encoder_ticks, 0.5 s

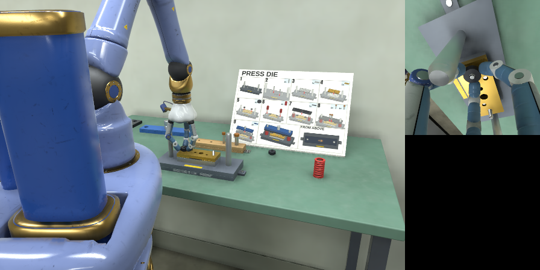R joints 28 26 -1 133 1 21 41, 346 -160 70, -1 0 -100, 32 -95 0, 23, tips 0 -20 146, 18 9 146, -15 12 147. Torso joints 582. Base. Camera -652 -259 469, 94 3 -34, 3 -100 -3
2370,2340,2037,3563,2057,2293,2518,23,0,-20,146,18,9,146,-15,12,147,582,0,0,2048

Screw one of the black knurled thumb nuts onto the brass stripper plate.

2465,2342,2145,3562,1929,2301,2186,34,0,-25,146,21,11,146,-22,14,146,582,0,0,2048
